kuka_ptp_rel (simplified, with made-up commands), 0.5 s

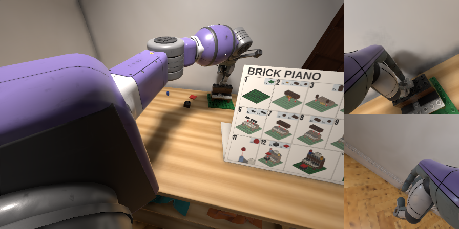R joints 49 124 4 97 -82 77 -131, 454 -490 327, 0 0 -100, 76 -65 1, 7, tips 17 31 107, 18 63 108, 6 44 74, -10 40 66. L joints -49 135 87 49 60 -71 60, 705 472 102, 1 1 -100, -62 -78 -1, 7, tips 15 -31 124, 16 -61 126, 7 -45 63, -10 -43 56. Torso joints 261. Base. Head 60 40. Camera 171 74 392, 38 66 -64, 87 -50 0

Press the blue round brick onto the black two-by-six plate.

R: PTP_REL {A1 0.11, A2 0.03, A3 -0.01, A4 0.10, A5 0.00, A6 0.05, A7 0.06}
R: GRIP(6.5)
L: PTP_REL {A1 1.71, A2 -6.79, A3 -0.86, A4 8.84, A5 0.01, A6 -2.71, A7 1.93}
L: GRIP(15.7)
L: SET_thumb({thumb_x -1.1, thumb_y 4.4, thumb_z 0.0})
L: SET_index({index_x -1.0, index_y -5.3, index_z 0.0})
L: SET_middle({middle_x -0.9, middle_y 1.4, middle_z 7.5})
L: SET_ring({ring_x 0.0, ring_y 2.2, ring_z 9.4})
